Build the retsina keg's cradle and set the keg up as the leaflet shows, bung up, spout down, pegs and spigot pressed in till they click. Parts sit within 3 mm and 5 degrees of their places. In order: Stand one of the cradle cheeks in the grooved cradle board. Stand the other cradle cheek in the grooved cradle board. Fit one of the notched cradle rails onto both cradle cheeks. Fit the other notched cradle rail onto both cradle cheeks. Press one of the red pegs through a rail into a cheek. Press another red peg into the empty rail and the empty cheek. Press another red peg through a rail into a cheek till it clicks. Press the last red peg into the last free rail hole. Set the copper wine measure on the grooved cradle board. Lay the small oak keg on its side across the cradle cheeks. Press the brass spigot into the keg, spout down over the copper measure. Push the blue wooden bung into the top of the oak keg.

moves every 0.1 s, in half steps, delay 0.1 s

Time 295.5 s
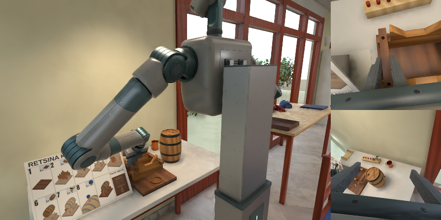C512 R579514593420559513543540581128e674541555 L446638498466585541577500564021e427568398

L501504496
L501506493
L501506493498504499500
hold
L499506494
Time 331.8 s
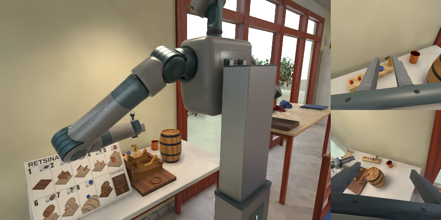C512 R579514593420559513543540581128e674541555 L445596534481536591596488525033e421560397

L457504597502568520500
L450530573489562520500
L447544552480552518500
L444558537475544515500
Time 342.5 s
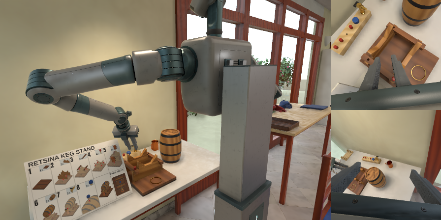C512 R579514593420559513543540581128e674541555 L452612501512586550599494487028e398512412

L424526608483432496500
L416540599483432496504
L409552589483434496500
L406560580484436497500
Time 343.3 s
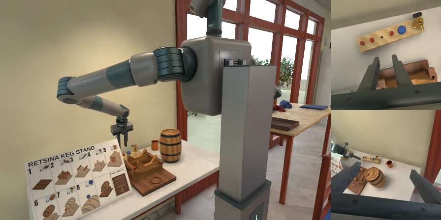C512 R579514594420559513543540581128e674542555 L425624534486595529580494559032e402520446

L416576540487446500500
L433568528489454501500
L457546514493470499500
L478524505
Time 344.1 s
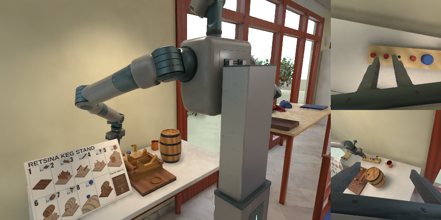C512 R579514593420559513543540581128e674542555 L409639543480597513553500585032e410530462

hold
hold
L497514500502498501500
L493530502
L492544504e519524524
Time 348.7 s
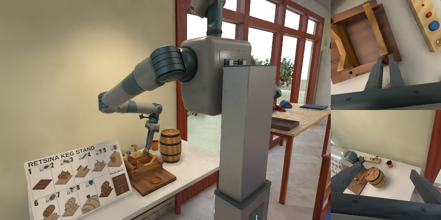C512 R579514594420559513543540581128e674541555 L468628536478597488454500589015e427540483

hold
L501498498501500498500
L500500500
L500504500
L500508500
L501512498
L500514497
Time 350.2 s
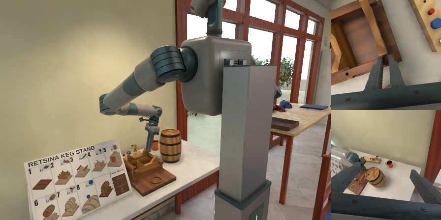C512 R579514594420559513543540581128e674541555 L468633536478597489454500589015e429542483

L501518496
L501522496
L500524497
L500522497
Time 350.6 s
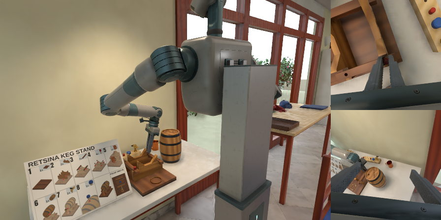C512 R579514593420559513543540581128e674541555 L468634536478597489454500589015e429543483

hold
hold
L500508497
L500504497
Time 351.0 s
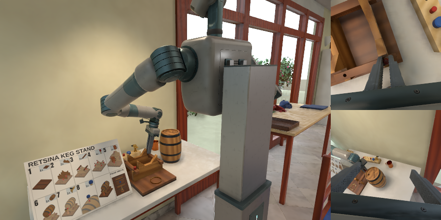C512 R579514593420559513543540581128e674541555 L468635536478597489454500589015e430544483

hold
hold
hold
hold
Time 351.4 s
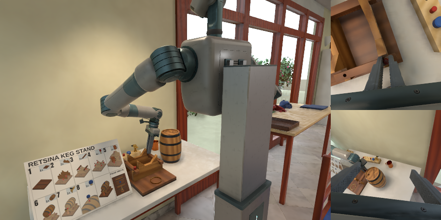C512 R579514594420559513543540581128e674541555 L468635536478597488454500589015e430544483

R469520493504490498494 L500500497501500498510
R438544491508480496482
R405568487511472493500 L498498499
R390582482511470493490 L498490499
R383590479509472495500 L503464500500502500500
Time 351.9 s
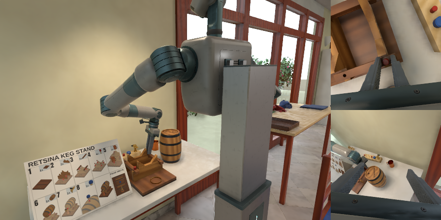C512 R572519593421560508537537585110e673541557 L468636536479597489454500589025e430544482

R380594476511474496492 L504432498502506501500
R378596475510476498500 L497400495503516503500
R379596474510476498492 L479382485506526505500e454426490
R378596472510478498500e442500558 L449384474508538506500e436414468
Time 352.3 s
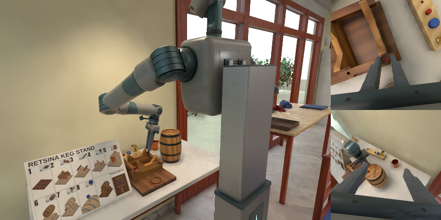C512 R553534591422563499525532592092e671537562 L468628537478597490457499590025e427540483

R379594471511478496492e416534558 L422396462509544508500e422410444
R378594469511480496500 L399414453508546509500
R376594468510480498493 L386428450507546511500
R375594467508480496500 L378438449505544509500
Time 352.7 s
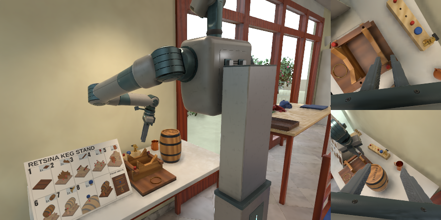C512 R535549587424565493514527595076e660540571 L459611532473596500477493597025e416527476

R376594465508480496493 L376444450505544509500
R376594465509480495500 L374448451502542510500
R379594465511482496493 L373452453502540510500
R379594465511482496500 L372454452502538510500
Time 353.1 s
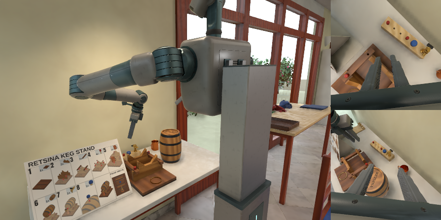C512 R518562583426566488505523597062e641554575 L442603526470595509498490599025e405516458

R380594464511484496493 L372458452502538510500
R380594464511484496500 L369456452502536510500e472444373
R380594464509484495493 L373458453500536510500
R381594465509484495500 L389460458501530508500
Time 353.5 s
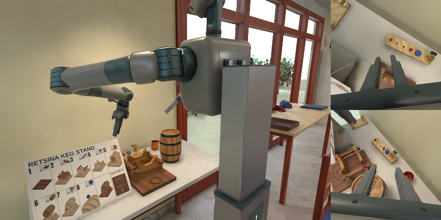C512 R496579578429569484495518598048e622565575 L419596518468593518522489597025e398507438

R383594466509486495493 L411464466499524507500
R383596466511486496500 L444474477
R383596466511486496500 L472484487500508503500
R385596467511486496500
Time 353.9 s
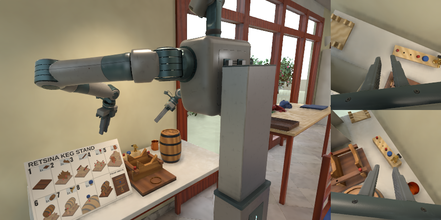C512 R478594573433572481487513598034e603572572 L404590513467592522536491593025e396501423

R385596467511486496500
R386598469511486496500
R386598469509488495497 L503498500
R387600467509488495500
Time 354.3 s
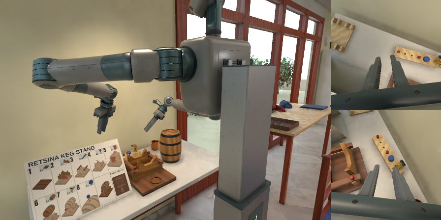C512 R459609568436574480479509597034e585575568 L402589512467592523538490592025e396501421

R389600468509488495500e372500452
R390602470511486496500e367494448
R394600472512486495500
R405592474512486495500
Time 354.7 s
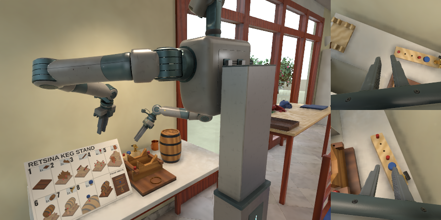C512 R441625563440577478472505596031e565576561 L402590512467592523538490592025e396501421

R421578479511488496500
R452552486
R477526494
hold
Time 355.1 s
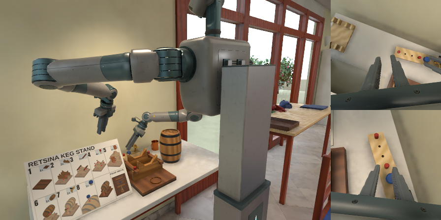C512 R428638559444580478465501594031e548572554 L402590512467592523538490592025e396501421

hold
hold
hold
hold
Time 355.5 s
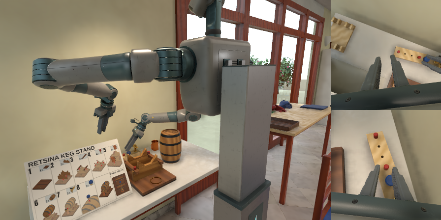C512 R426640559444580479464500593031e546572553 L403589512467591523538490592025e396501421

hold
R503496500 L504498501
L507496501
hold
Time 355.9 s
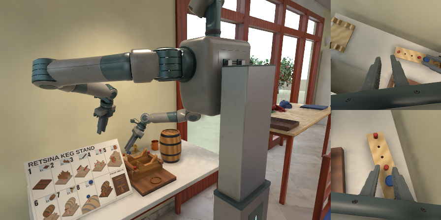C512 R426640559444580479465500594031e546572553 L402590512467592523538490592025e396501421

hold
R503496500 L503498500
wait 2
R495510496
R488524495501498498500
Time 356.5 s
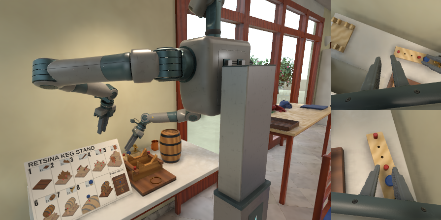C512 R426640559444580479465500594031e546572553 L403590513467592523538490592025e396501422

R479536491
R478538492
R482532490500500500500 L503498500
R488522493
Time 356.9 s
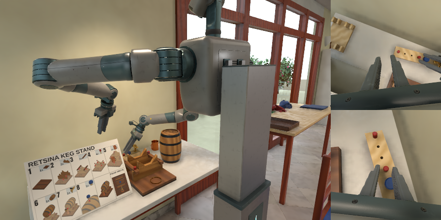C512 R423644558444580478464500593031e541570550 L403590513467592523538490592025e396501422

hold
R498504499
R501500498
hold
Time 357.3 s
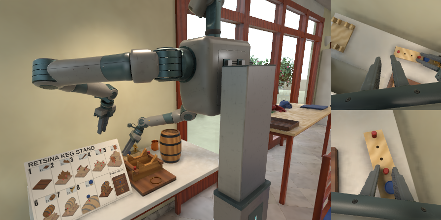C512 R421648558444580478464500593031e537569548 L403590513467592523538490592025e396501422

hold
R503498500500500500469
hold
hold
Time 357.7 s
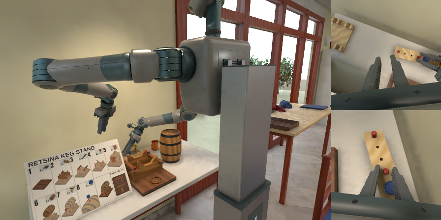C512 R421648557444580478464500593031e537569548 L403590513467592523538490592025e396501422

R504496498
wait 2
R504492498
R504470498
R507442498
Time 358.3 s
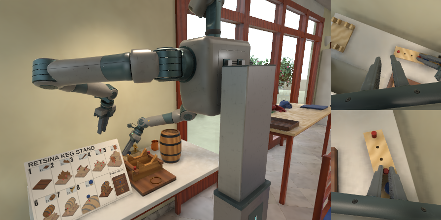C512 R421648557444580478464500593015e537569548 L403590513467592523538490592025e396501422

R521416497502498501500
R542406490503496500500e562514541
R574406483504496501500e588526544
R600414476504494501500
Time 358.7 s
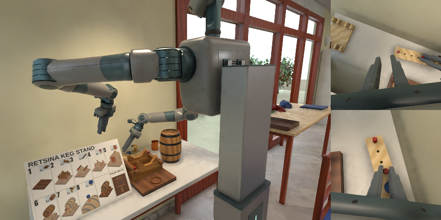C512 R423638557444580479464499593015e543570553 L403590513467592523538490592025e396501422

R621424470504492501500
R631432463504492501500
R636442457503492500500
R637450450503492500500
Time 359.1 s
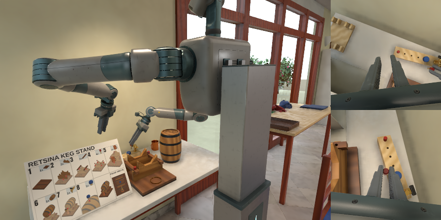C512 R439625553444581480461496592015e561575560 L403590513467592523538490592025e396501422

R636458441501492498500
R632466430e607522505
R628478419497494497500e602526493
R622488408496494499500
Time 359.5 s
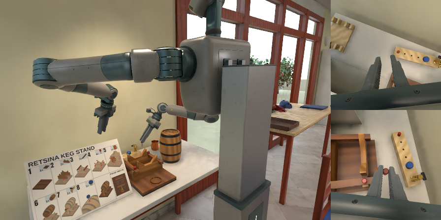C512 R459618545445581480458494591015e580578563 L403590513467592523538490592025e396501422

R613500396494494498500
R603510388493496499500
R590522380491496498500
R576532382
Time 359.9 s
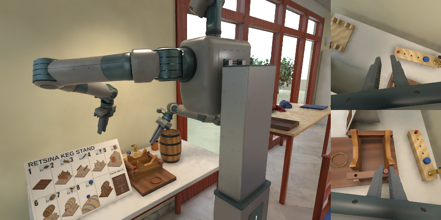C512 R477617530446581477456496590015e595583559 L403590513467592523538490592025e396501422

R556542406493498499500
R534546437
R518536468497498500500
R509522486
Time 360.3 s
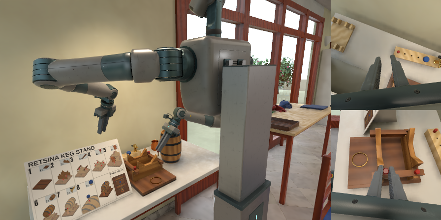C512 R486623514447580474455499589015e603588551 L403590512467591523538490592025e396501422

hold
hold
hold
hold
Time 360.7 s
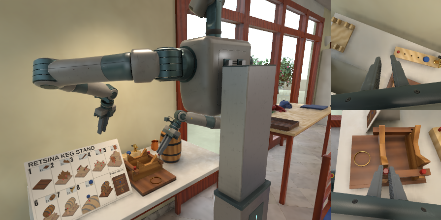C512 R487626513447580473454500589015e604589549 L403590513467592523538490592025e396501422

R501500498
R500500500499500502500
R500504500
R502506501
R503512500
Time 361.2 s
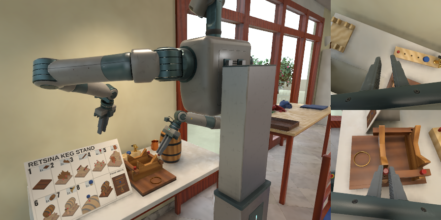C512 R487626513447580472454500589015e604589549 L403590513467592523538490592025e396501422

R503514500
R503514500
R503514500
R503514500
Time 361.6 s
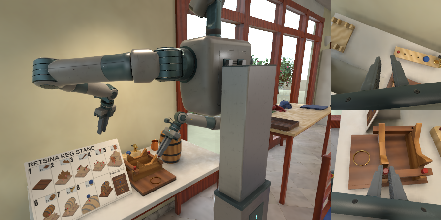C512 R487629513447580472454500589015e605589549 L403590513467592523538490592025e396501422

R503514500
R503514500
R503516500
R503518500
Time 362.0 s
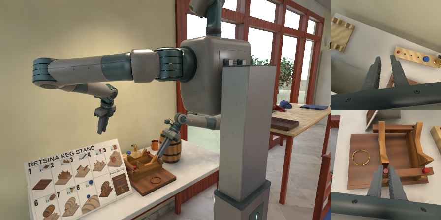C512 R487630513446580472454500589015e606589548 L403590513467591523538490592025e396501422

R501518498
R503518500
R503520500
R503524500
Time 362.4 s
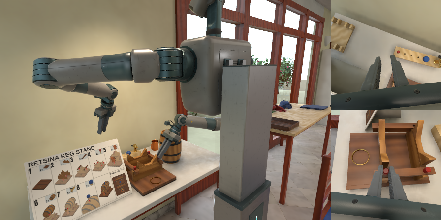C512 R487632513446579472454500589015e606590548 L403589513467591523538490592025e396501422

R503526500
R503522500
hold
R504510498
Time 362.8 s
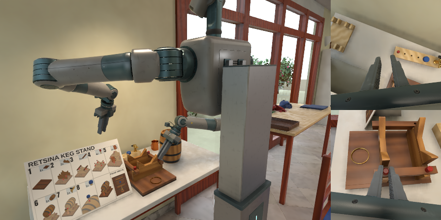C512 R487634513446579472454500589015e606590547 L403590513467592523538490592025e396501422

R503506500
R503504500
hold
hold
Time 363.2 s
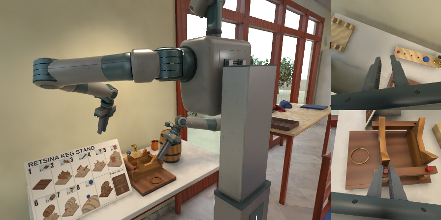C512 R487634513446579472454500589015e607590547 L403590513467592523538490592025e396501422

hold
R503502500501500498510 L503522515498490493500
R503500500 L499548533496480486503
R500498500 L498580550495472481500
R502490501 L499600558495468478500
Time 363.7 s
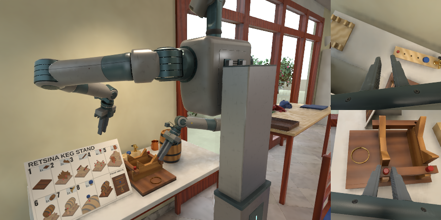C512 R487635513446580472454500589025e606590547 L403592514469593521534490594027e396502425

R511462506 L500612562493466476500
R519428508 L502618561493464474504
R518392507501498498500 L503618559492462472500e530568599
R512372502501494496500 L503620557492460472500e537572600
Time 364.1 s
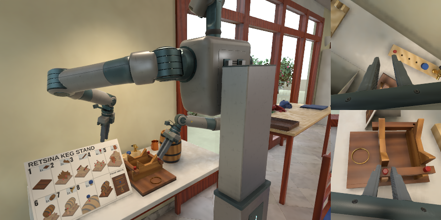C512 R487632513447580473454500589025e606589549 L402606522476596514518491598032e399511439

R504374498502494494500 L500620557492460472500
R500390497 L498620553492462472500
R500426497 L496608543492466475500
R503458497501498498500 L497590532492472481500
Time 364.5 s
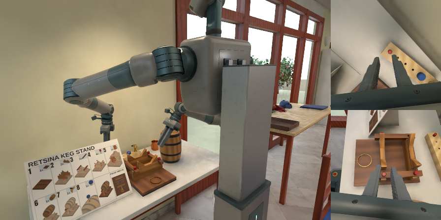C512 R489612514449581472452500588025e600585555 L402628533491600503493496600032e405523454

L499556517496482489500
L502528507
L502508501
hold
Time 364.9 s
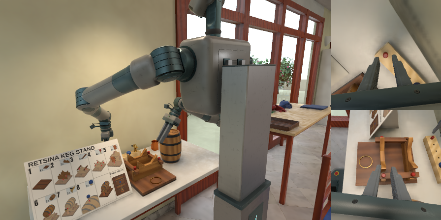C512 R489607514450582472452500588025e597584557 L401639537500600499481501598032e411532462

hold
hold
hold
hold
R501500498
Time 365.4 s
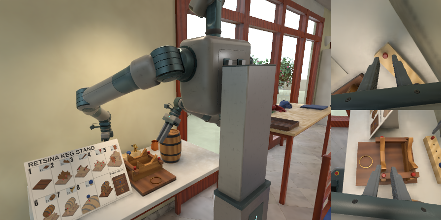C512 R489607514450582472452500588025e597584557 L401640537500600500481500598032e411532462

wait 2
L501514498
L501530496500498500500
L502544494
L501546496
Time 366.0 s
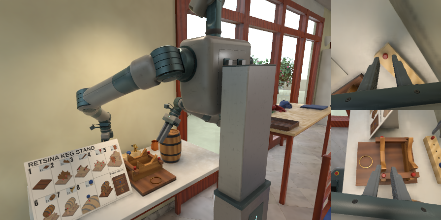C512 R489607514450582472452500588025e597584557 L401642537500600500480500598032e412533463

L501538498
L501528498502500501500
L501514498
L503508500
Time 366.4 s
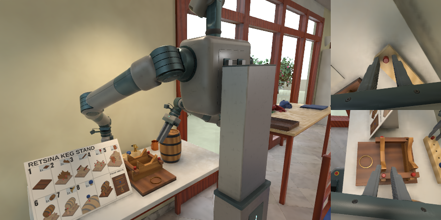C512 R489607514450582472452500588025e597584557 L401649536500600500480501598032e414538464

hold
L503500500
hold
L501496498500500500468
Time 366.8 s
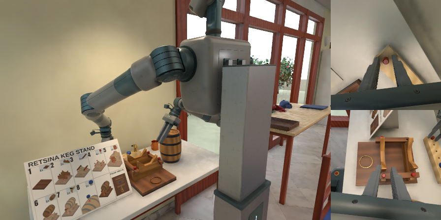C512 R489607514450582472452500588025e597584557 L401650536500600500480500598032e415538464

hold
hold
hold
L504498498
hold
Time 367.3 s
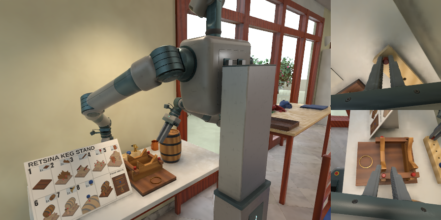C512 R489607514450582472452500588025e597584557 L401650536500600500480500598015e415538464

L504494498
L501472498e491482498
L503446497e479464491
L512424492500498500500e469450477
L525414482500496500500e464446468
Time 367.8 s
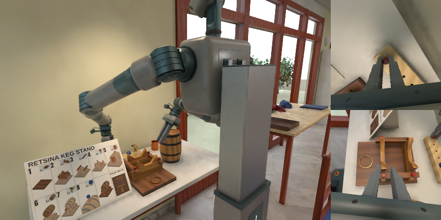C512 R489607514450582472452500588025e597584557 L401645536500600500480500598015e413536463

L555420465501492498500e463452454
L579430448501490498500e463456444
L596438434500486497500
L605442426498486499500
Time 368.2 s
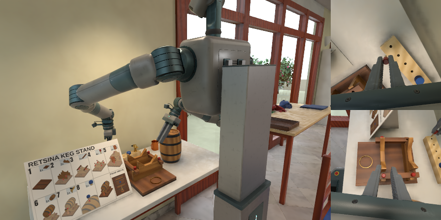C512 R489607514450582472452500588025e597584557 L409634531499600501476499597015e407528456

L606444424498486499500
L607450420498486499500
L606464419498488499500
L600480422498488499500
